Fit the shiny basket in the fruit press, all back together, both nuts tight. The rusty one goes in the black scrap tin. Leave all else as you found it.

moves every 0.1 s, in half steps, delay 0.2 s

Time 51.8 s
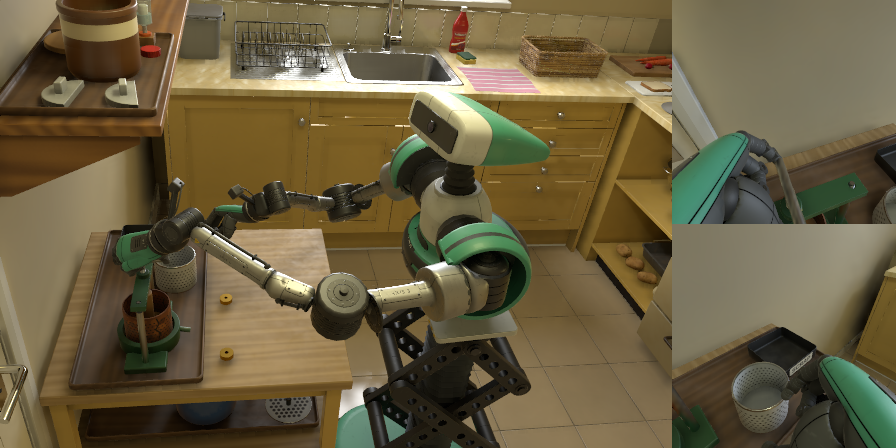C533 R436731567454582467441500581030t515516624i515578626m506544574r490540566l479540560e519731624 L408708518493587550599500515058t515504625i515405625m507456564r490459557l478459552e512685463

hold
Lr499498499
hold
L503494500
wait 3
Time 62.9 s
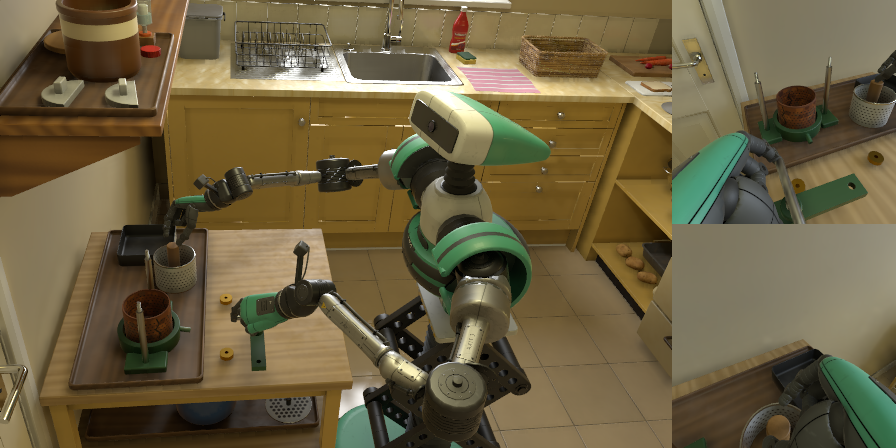C533 R413727571464584459422497562029t515515624i515576626m506544566r490541559l478541553e510712632 L471730502492586550599501515059t515505625i515406626m507455563r490457556l478458551e558692419

R496442446526472501500t500482500i500517500m500500505r500500502
R495450441526470501500t500483498i500516498m500499504r500500502l500500502
R498460438524470499500t500489498i500512497r500500502
R500470432524470499500i500507498r500500502l501500502
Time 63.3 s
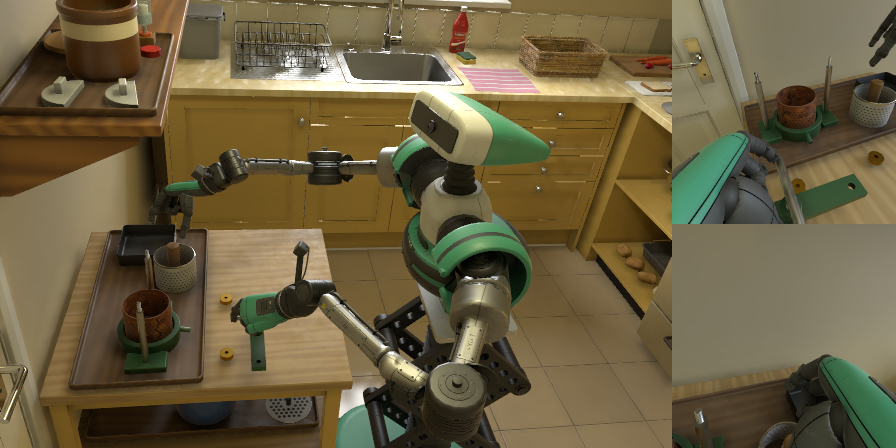C533 R412715561471590467411488544063t515493624i515599626m506544573r490541563l478540557e504704625 L471730502492586550599501515059t515505625i515406626m507455563r490457556l478458551e558692419

R501480428524470502500r500500502
R499486423524472502500
R501492422524472499500r500499501l500499501
R502496420524472499500e482470440
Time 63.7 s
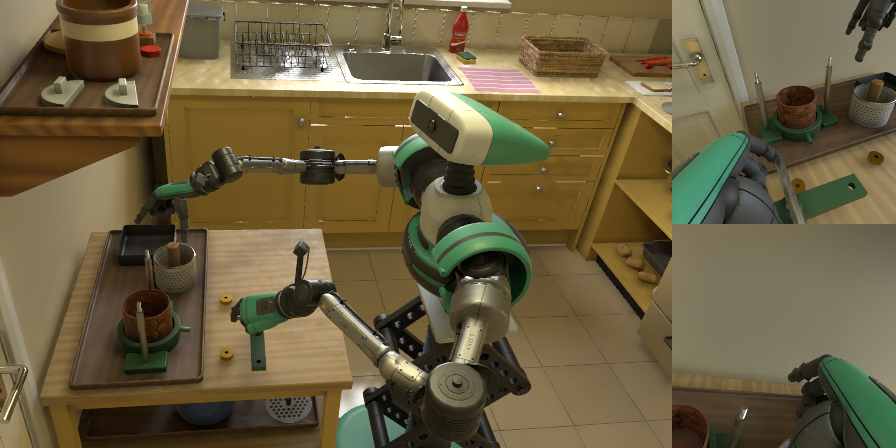C533 R412711547477595478404482522072t515488623i515606623m506543574r490541565l479540559e499699615 L471730502492586550599501515059t515505625i515406626m507455563r490457556l478458551e558692419

R502502418523470501500
R501506419524470502500
R499526421523472501500
R498548425520478501500
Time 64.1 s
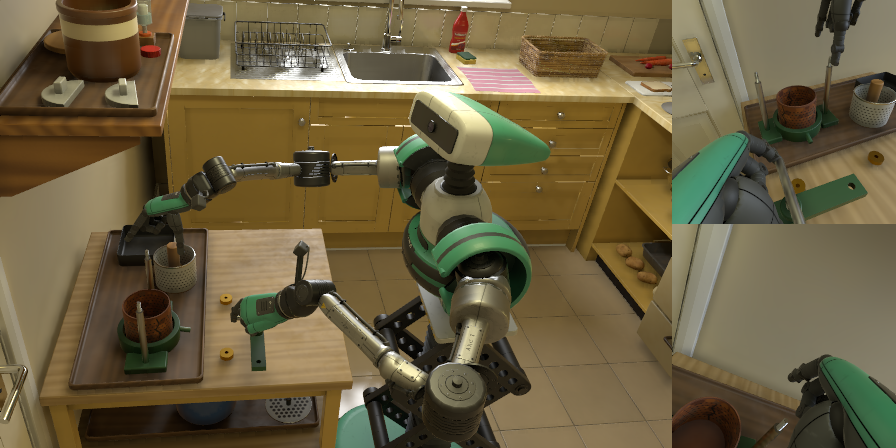C533 R412711531480598490402480499072t515488623i515606624m506543574r490540566l478539560e496694602 L471730502492586550599501515059t515505625i515406626m507455563r490457556l478458551e558692419

R497572445512486502500
R494582466504494501500
R493576484
R495560490
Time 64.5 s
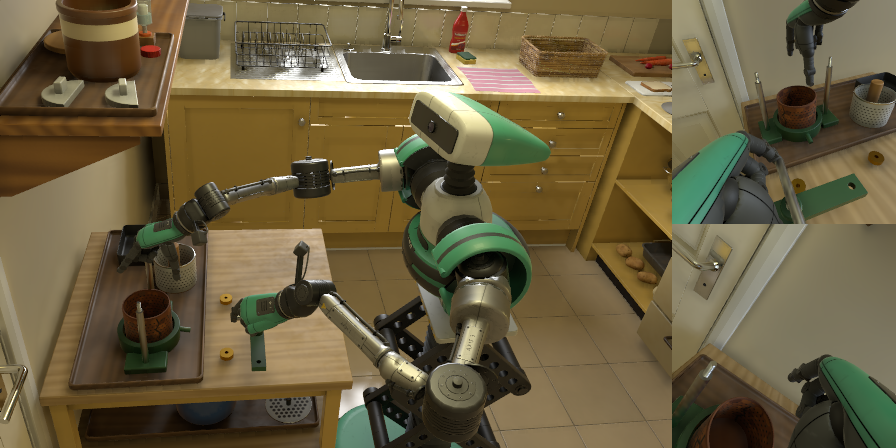C533 R411724520481598498403481486072t515488623i515606624m506543574r490540566l478539560e496696591 L471730502492586550599501515059t515505625i515406626m507455563r490457556l478458551e558692418

R500534494
R501514498
hold
hold
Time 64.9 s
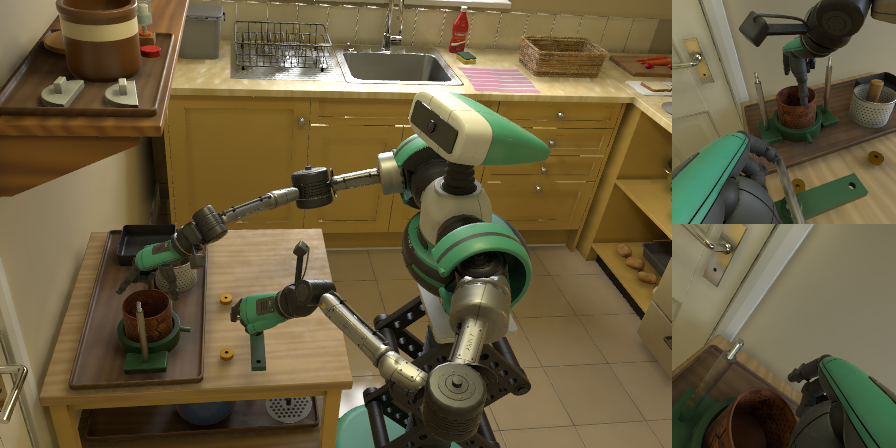C533 R410732518481598497403481486072t515488623i515606624m506543574r490540566l478539560e497700590 L471730502492586550599501515059t515505625i515406626m507455563r490457556l478458551e558692419

hold
hold
R500498500
R499498502
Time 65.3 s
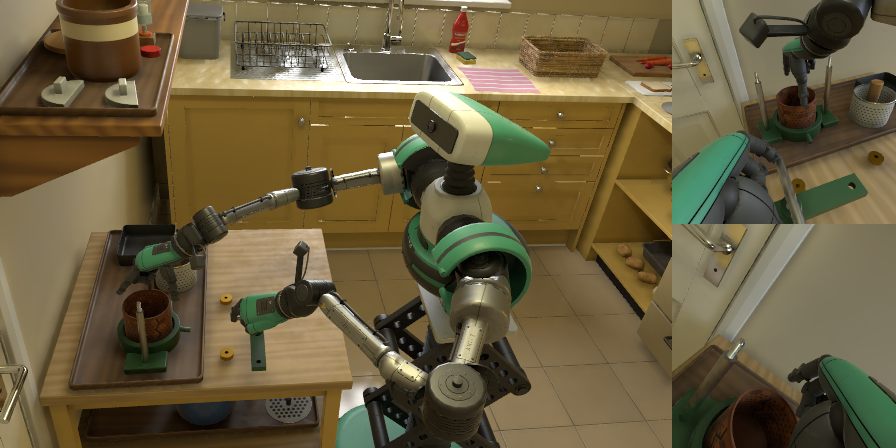C533 R410733518481598497403481486072t515488623i515606624m506543574r490540566l478539560e497700590 L471730502492586550599501515059t515505625i515406626m507455563r490457556l478458551e558692419

hold
hold
R502498501
hold
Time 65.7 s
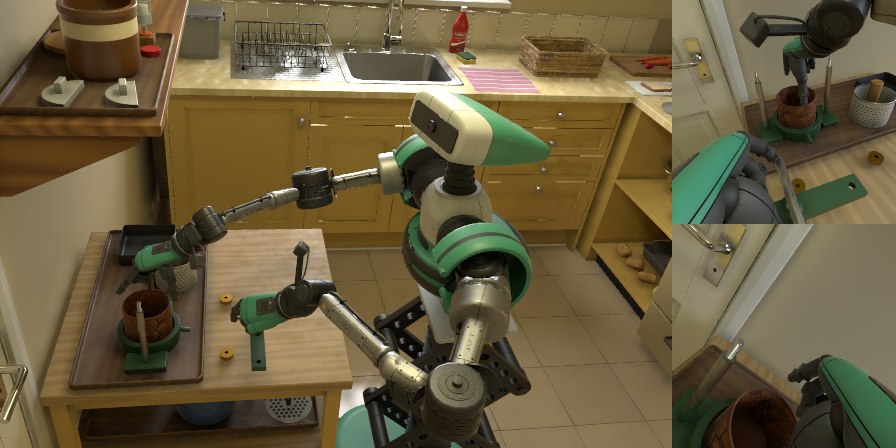C533 R410733518481598497403481486072t515488623i515606624m506543574r490540566l478539560e497700589 L471730502492586550599501515059t515505625i515406626m507455563r490457556l478458551e558692419

hold
hold
Rt500499500i500502500m500501502
Rt500493497i502509496m499506515r500501505l501500502
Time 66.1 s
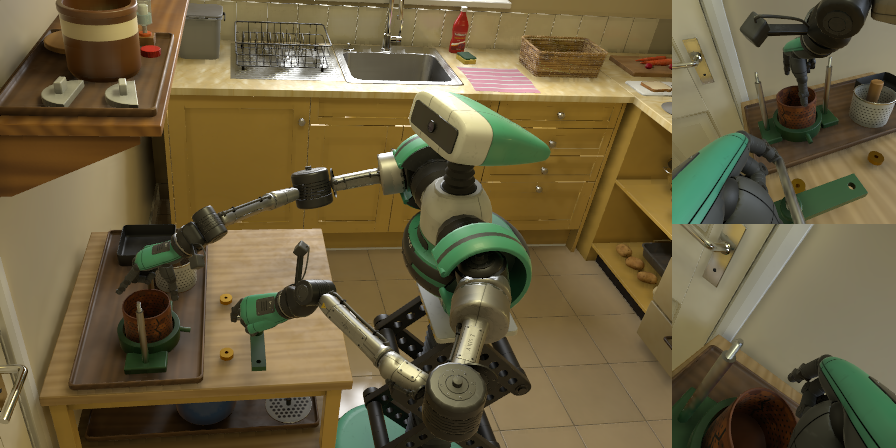C533 R410732518481598497403480486072t515488623i515606624m506543574r490540566l478539560e497700590 L471730502492586550599501515059t515505625i515406626m507455563r490457556l478458551e558692419

Rt500485492i504519490m498531537r498512532l500501519
Rt501481487i505521486m498559537r496548548l496525542
Rt501484487i504517487m499571518r496580534l490565536
Rt500490491i502509491m500558497r498576506l488582503
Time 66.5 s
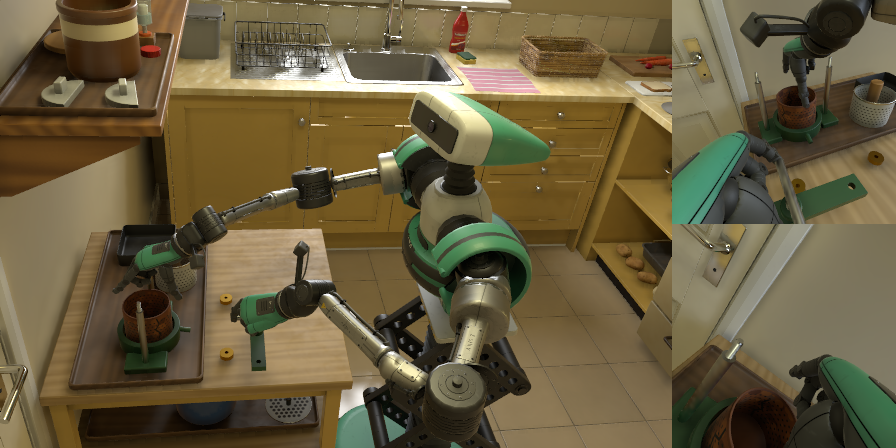C533 R410732518481598497403481486096t516473615i519622616m504572611r488553600l478541583e497700590 L471730502492586550599501515059t515505625i515406626m507455563r490457556l478458551e558692419

Rt497496496i501503495r502544490l494559482
Rt499499498r502516492l500522485
Rt500501500i500498501m500501500r501503498l502505494
R502510501i500499501m500500501r500499501l502501499e499496504
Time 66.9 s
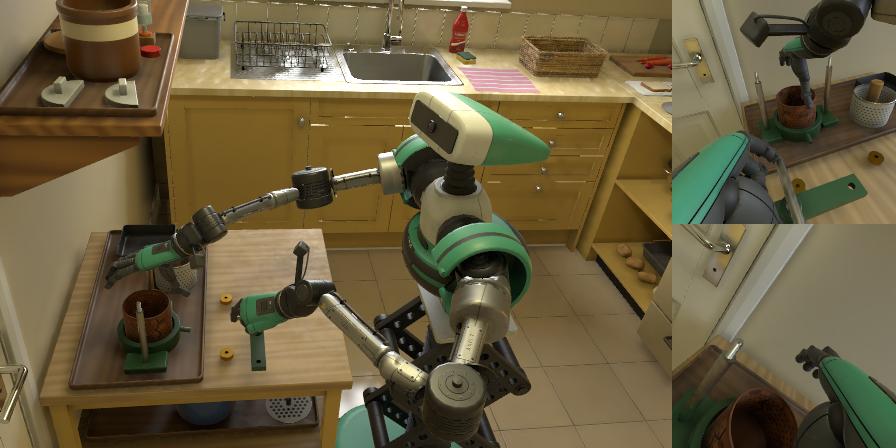C533 R410732518481598497403481486096t514464607i521629607m504630609r487629606l468622587e497700590 L471730502492586550599501515059t515505625i515406626m507455563r490457556l478458551e558692419

R502526501500498500500t500505504i500498502m500498501e500504503
R500542500t500501501i501500500m500499500r500499501
R500550500t500504504i500498502m500498501
R500548500t500499500i500499501
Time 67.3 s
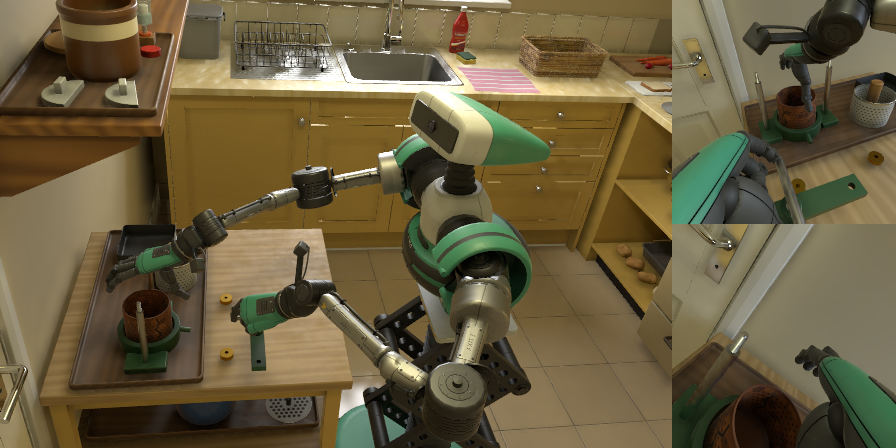C533 R410737518481598497403481485096t515467609i521628609m504628610r487628607l470623586e497701590 L471730502492586550599501515059t515505625i515406626m507455563r490457556l478458551e558692419

R502542501t500502501i500498501
R502530501t500499499i500501500
Ri500501500
hold
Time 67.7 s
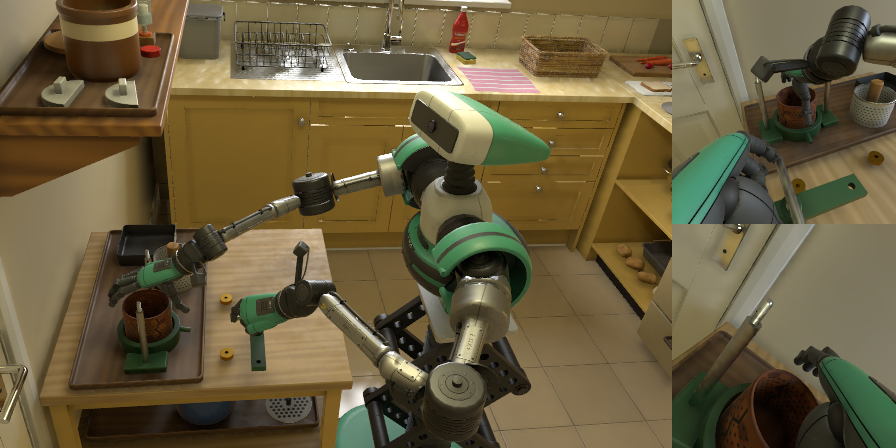C533 R410746519481598497403481485096t515468610i521626610m504627610r487628607l470623586e499705589 L471730502492586550599501515059t515505625i515406626m507455563r490457556l478458551e558692419

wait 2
Ri500498501m500501500l500499501
Rt500504504i500493505m500496504r500495504l501495505
Ri500494505
Rt500504503i500495504m500495504r500495504l501497503
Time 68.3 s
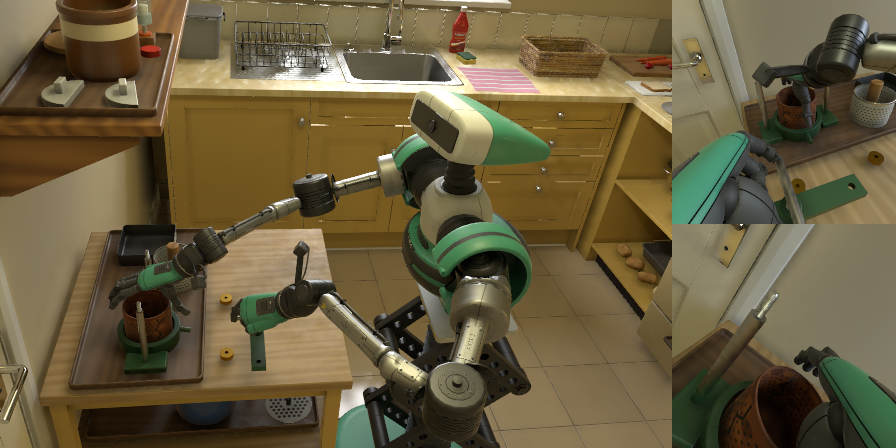C533 R410746519481598497403481485096t515467609i521626610m504627611r487628607l470622587e499705589 L471730502492586550599501515059t515505625i515406626m507455563r490457556l478458551e558692419

Rt500502502i500495504m500495504r500495504l501498503
Rt500502501i500494504m500495504r500495504l501497503
Rt500502501i500494504m500495504r500495504l500496504
Rt500503502i500494504m500495504r500495503l500495504
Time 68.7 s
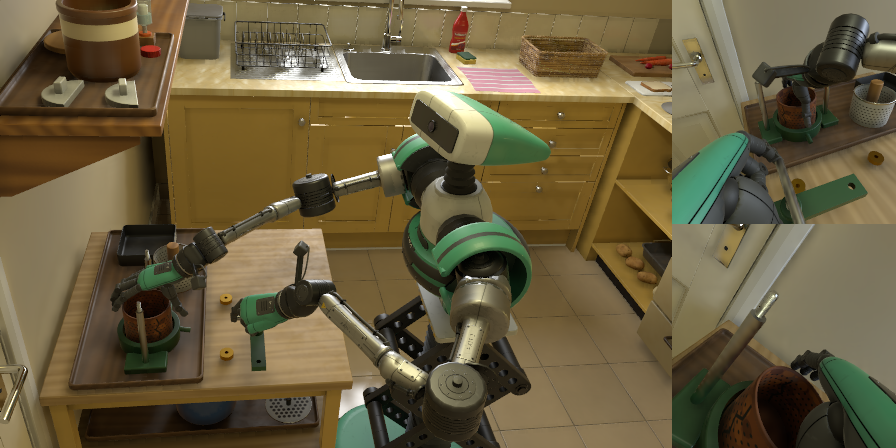C533 R410746519481598497403481485096t515472614i521619617m504621616r488620613l471617592e499705589 L471730502492586550599501515059t515505625i515406626m507455563r490457556l478458551e558692419

Rt500504503i500495503m500495503r500495503l500495504 Lt503466501i503539497
Rt500504503i500499500m500494503r500495503l500495503
Rt500504502m500494503r500495503l500496503
Rt500505502m500495503r500495503l500496503
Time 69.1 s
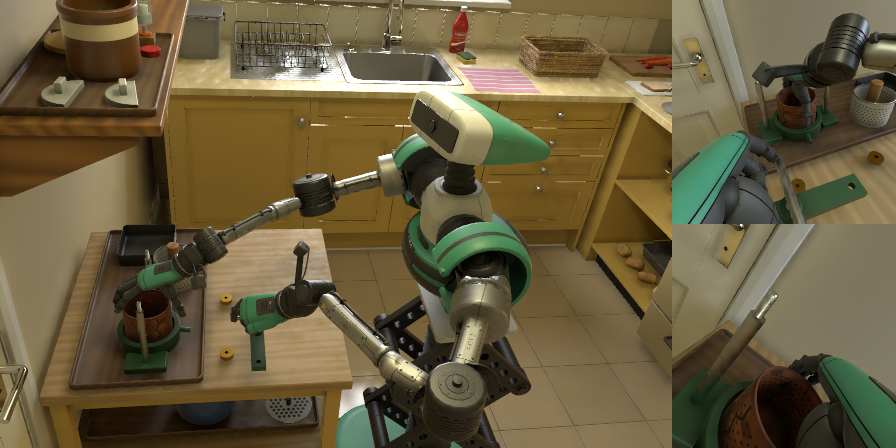C533 R410746519481598497403480485096t515476617i521614620m504614621r488614617l472610598e499705589 L471730502492586550599501515059t515505625i515406626m507455563r490457556l478458551e558692419

Rt500504502m500495503r500495503l500496503
Rt500504502m499500500r500495502l500495503
Rt500504503i500501500m500500499r500495501l500496503
Rt500504503i500501500r500495500
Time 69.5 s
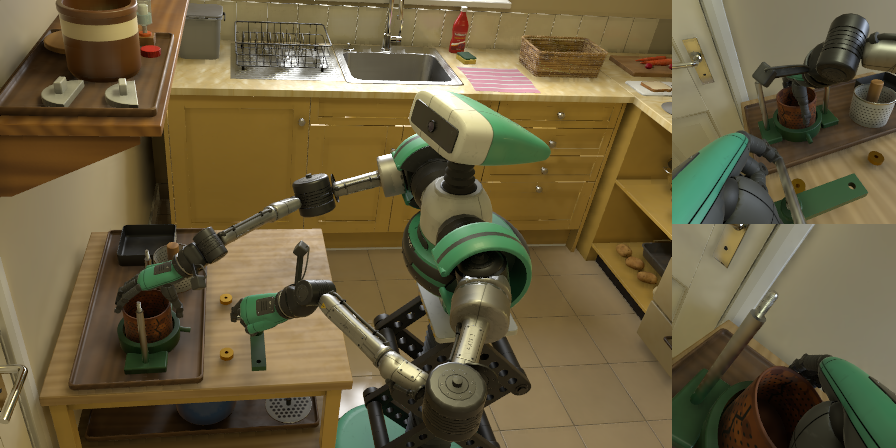C533 R410746519481598497403481485096t515481619i521614619m504610624r488608621l472605602e499705589 L471730502492586550599501515059t515505625i515406626m507455563r490457556l478458551e558692419

Rt500505503i499500500r499500500
Rt500507502i500499500r500501500l500496502
Rt500510503i500494503m500498501r500502500l500504498
Rt500523505i500488505m500494502r501499501
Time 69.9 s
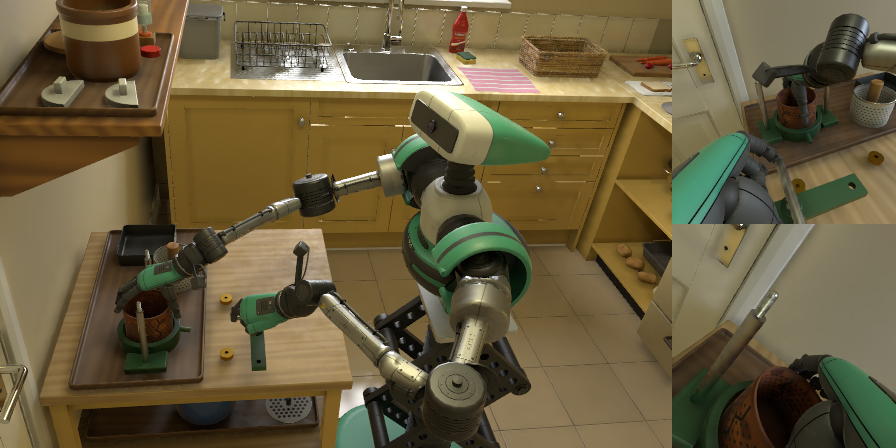C533 R410746518481598497403481485096t515485622i521615619m504610623r487605621l472600605e499705589 L471730502492586550599501515059t515505625i515406626m507455563r490457556l478458551e558692419

R500500500t500534505i499481506m500489502r501496501
Rt500532503i499479506m500487502r501493502
R502500501501500498500m500487501r501492502
Rr501493502
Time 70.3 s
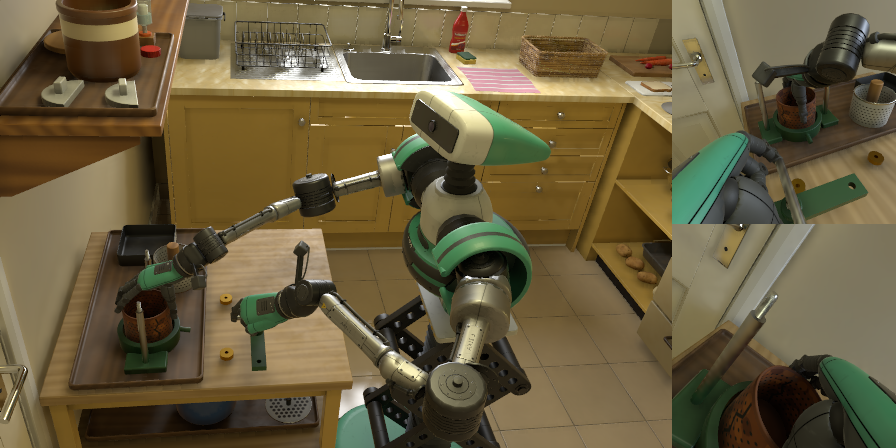C533 R410746518481598497403480485096t516494625i521614620m504610624r487606621l472604603e499705589 L471730502492586550599501515059t515505625i515406626m507455563r490457556l478458551e558692419

R500500500t499529502
hold
hold
R502476501
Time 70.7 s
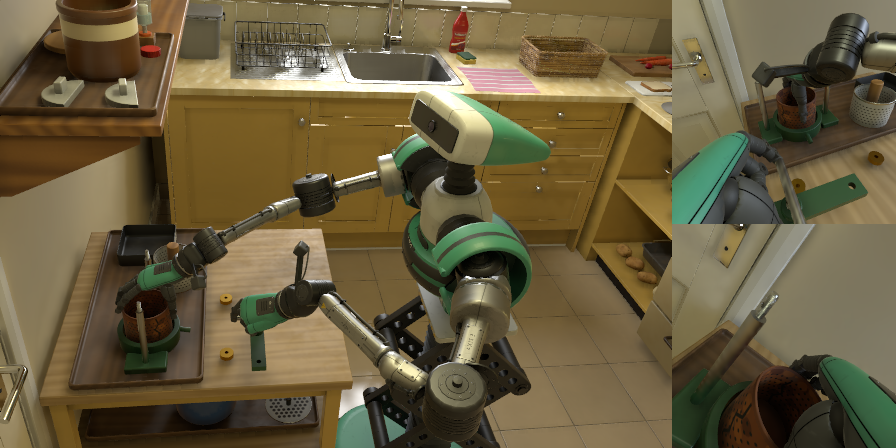C533 R410746518481598497403480485096t516494625i521613620m504609624r487606622l472604602e499705589 L471730502492586550599501515059t515505625i515406626m507455563r490457556l478458551e558692419

R502450501
R500412503
R502388504t498529502m501488501e488452505
R502370504e487438502
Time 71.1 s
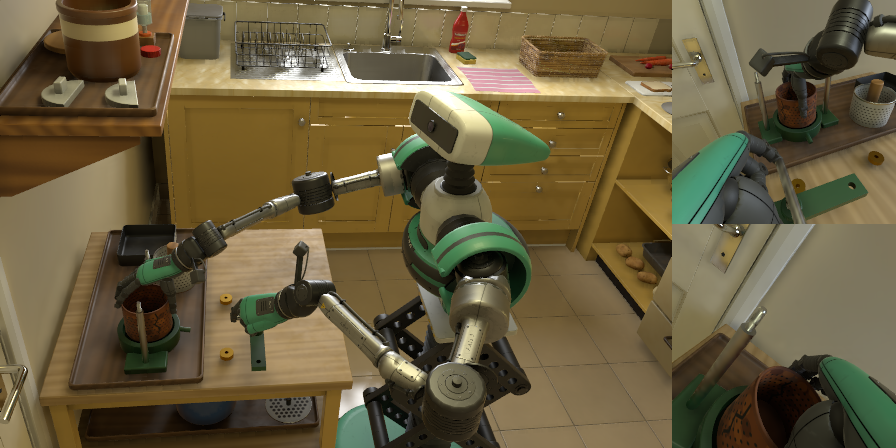C533 R410738519481598497403481485096t516493624i521613620m504609624r487605622l472604602e498702590 L471730502492586550599501515059t515505625i515406626m507455563r490457556l478458551e558692419

R502368507
R499368510
R497376519
R489402553500504500500
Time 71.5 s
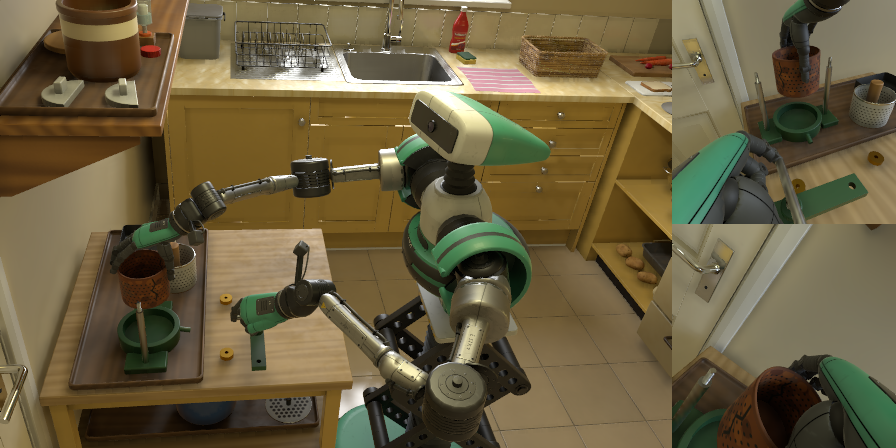C533 R410712520481598497403481485096t515493624i521612620m504609624r487605622l472604602e496690590 L471730502492586550599501515059t515505625i515406626m507455563r490457556l478458551e558692419

R479438592500508500500
R469474623500512500500e499498572
R467494632500512500500e502504578
R467504635500514500500e506506579
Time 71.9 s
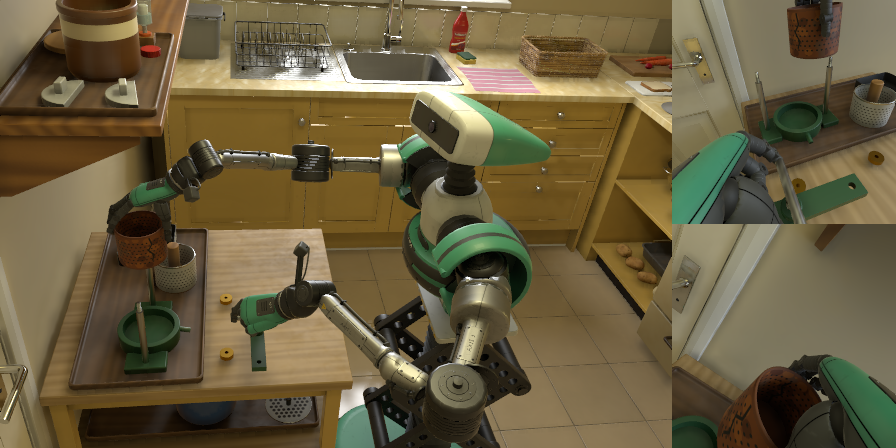C533 R406698535481598498402481490096t515493624i521612620m504609624r487605622l472604602e495684597 L471730502492586550599501515059t515505625i515406626m507455563r490457556l478458551e558692418

R468504633500514500500
R468504633500512500500
R468504633500512500500
R468506633500512500500
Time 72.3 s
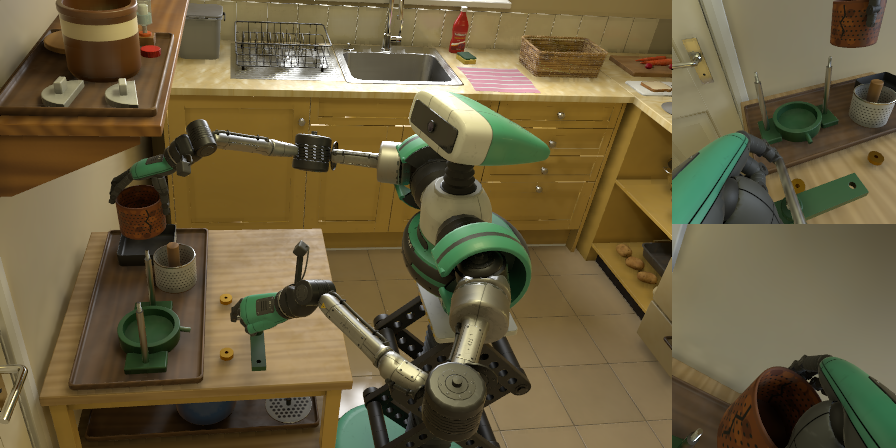C533 R399700563481598500402481498096t515493624i521612620m504609624r487605622l472604602e496686612 L471730502492586550599501515059t515505625i515406626m507455563r490457556l478458551e558692419

R468510630500512500500
R470526624500512500500
R474546611502512501500
R481574581502508501500e514526530
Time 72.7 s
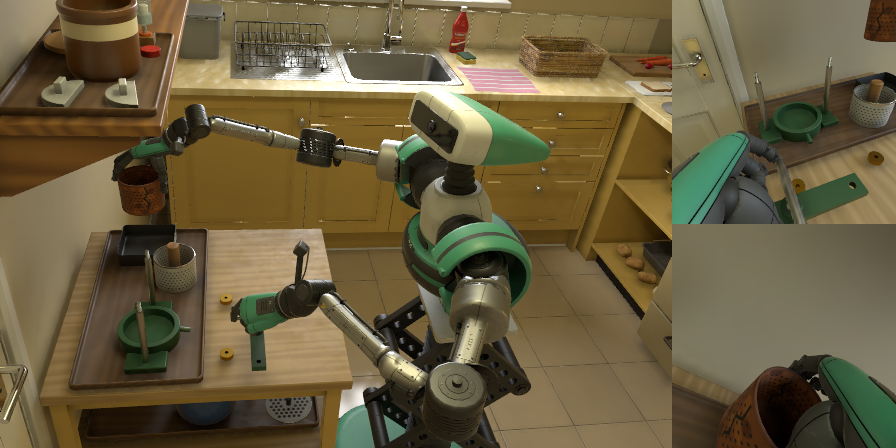C533 R392703589482598501402482507096t515493624i521612620m504609624r487605622l472604602e499687620 L471730502492586550599501515059t515505625i515406626m507455563r490457556l478458551e558692419

R488596551500506500500e512534523
R495608525e513542516
R498608509t500528503i498482505m501488502r501493502e513546509
R500588500502500501500
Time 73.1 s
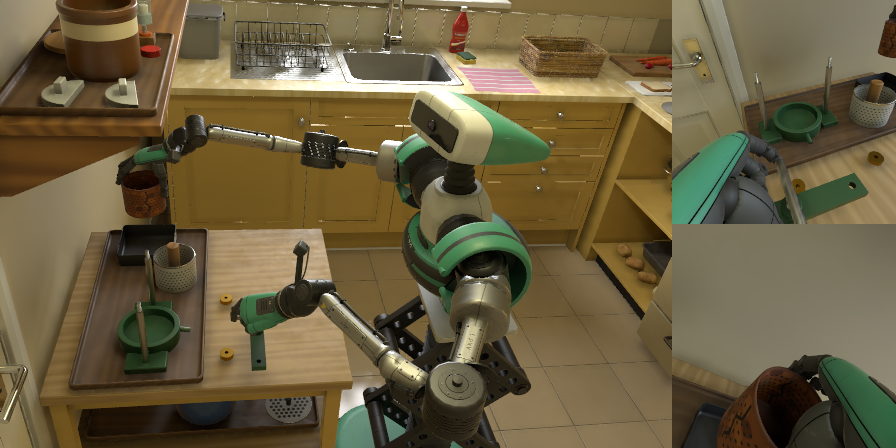C533 R389721601482598502402482511096t515493624i521612620m504609624r487605622l472604602e501694625 L471730502492586550599501515059t515505625i515406626m507455563r490457556l478458551e558692419

R501568498 Lt501466501i503540497
R503536497
hold
hold
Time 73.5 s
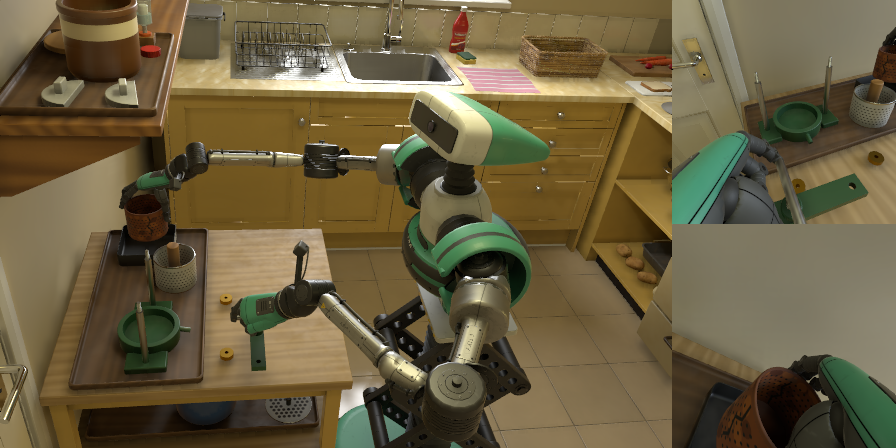C533 R389736601482598502402481511096t515492624i521611621m504608624r487604623l472604602e503700625 L471730502492586550599501515059t515505625i516406626m507455563r490457556l478458551e558692419

hold
hold
hold
R497520500
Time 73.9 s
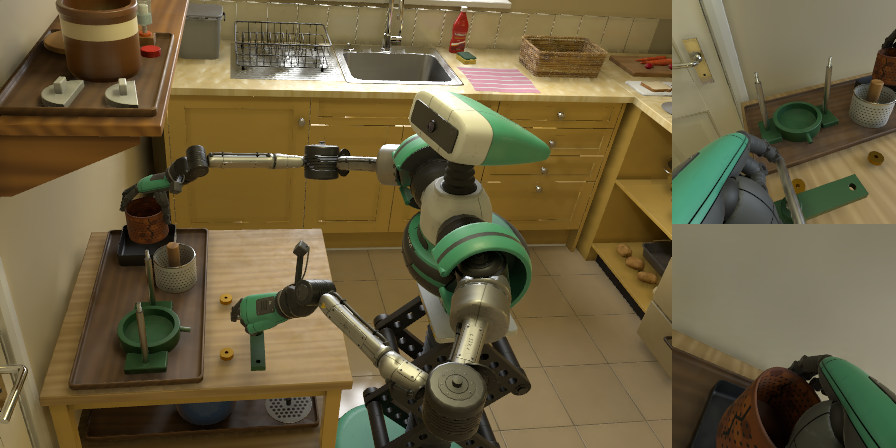C533 R389736601481598502402481511096t515492624i521611621m504608624r487604623l472604602e503700625 L471730502492586550599501515059t514505625i516406626m507455563r490457556l478458551e558692419

R494542498
R495560496 Lt503466501i502539496
R498558499
R502548501
